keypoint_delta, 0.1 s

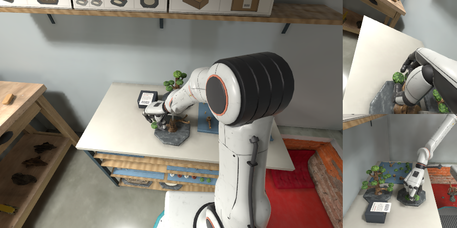R -91 709 524, -1 100 0, -80 -1 60, 25, tips 23 35 155, 24 99 156, 9 63 95, -14 59 84, -30 58 76. Base. Camera 786, 0 76 65, 100 0 0

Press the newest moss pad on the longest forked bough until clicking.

R511480483503501498496501504t499496502i499503502m500499504r500499503l500499502 B500500500
